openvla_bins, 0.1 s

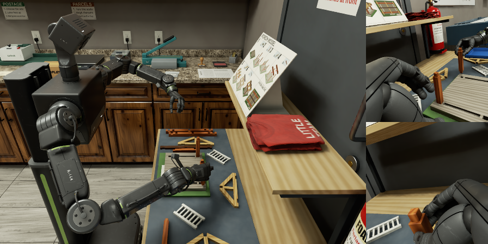R 78 178 1018, 8 2 100, 99 -12 -8, 14, tips 11 27 104, 17 54 107, 4 54 105, -8 34 56, -18 33 50. L -41 -58 1320, -13 98 -18, -77 1 63, 34, tips 12 -16 104, 20 -63 105, 5 -63 105, -8 -33 55, -18 -33 50. Base. Camera 812, 0 -87 -50

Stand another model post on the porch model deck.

127 129 130 132 128 132 1 128 128 128 128 128 128 128 128 128 128 128 128 128 128 128 128 128 128 128 128 128 108 128 128 128 128 128 128 128 128 128 128 128 128 128 128 128 128 128 128
